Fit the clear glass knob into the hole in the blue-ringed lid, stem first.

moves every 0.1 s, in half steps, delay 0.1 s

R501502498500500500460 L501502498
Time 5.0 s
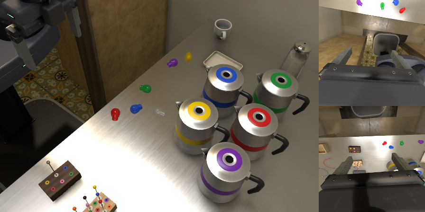C554 R450610364500600500560500580110e373544363 L470606435500600500440500420110e412542486

R513510501500500500460
R531522509500498500460
R555538515500496498500
R576554522497494495460
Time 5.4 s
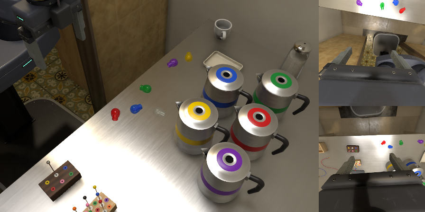C554 R456615366501600500559500581083e379547365 L470607435500600500440500420110e412542486

R585566526497492495472
R585570526496492493500
R582570523496492493500
R581574525496490493500
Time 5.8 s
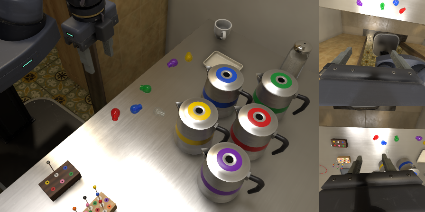C554 R474629371505600497554500584055e395557369 L470607435500600500440500420110e412542486

R578580524496490493500
R573582521496492493500
R569588520496492493500
R564590517498490490500
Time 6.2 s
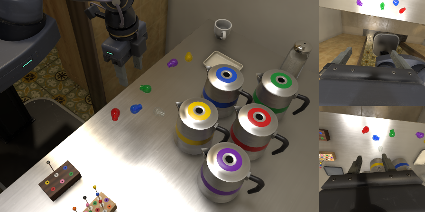C554 R490647376509599494548501587055e409571374 L470607435500600500440500420110e412542486

R559596514498490490500
R552600510498492492500
R539594507499494494500
R525578502
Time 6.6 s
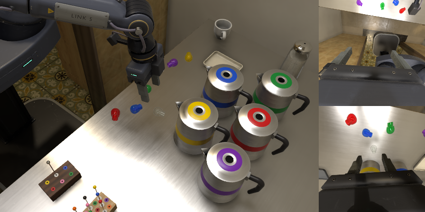C554 R500665379514599493543500590055e417584376 L470607435500600500440500420110e412542486

R516554498
R507536496500500498500
R503520495
hold
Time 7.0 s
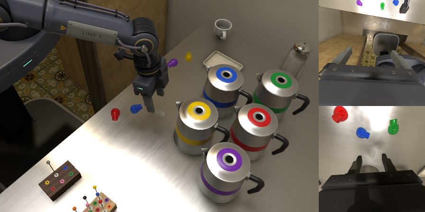C554 R502676379515599493543500590055e421593377 L470607435500600500440500420110e412542486

R501502498
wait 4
R503502495
hold
hold
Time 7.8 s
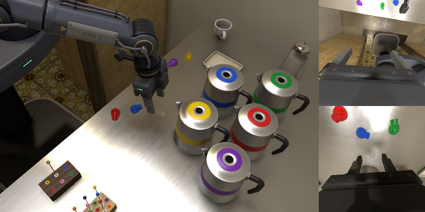C554 R503676379516599493543500590055e421593377 L470607435500600500440500420110e412542486

R502504500
R502518500500498500500
R501532498
R501540498
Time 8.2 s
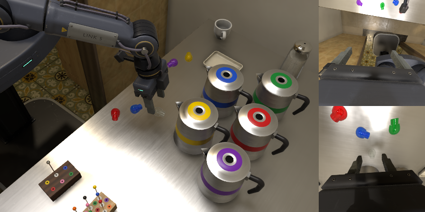C554 R503678379516599493542500591055e421594377 L470607435500600500440500420110e412542486

R503538497
R503532497
R503526497
R503518497
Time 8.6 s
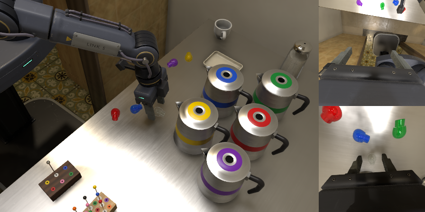C554 R503686379516599493542500591055e423599377 L470607435500600500440500420110e412542486

R501512498
hold
hold
hold
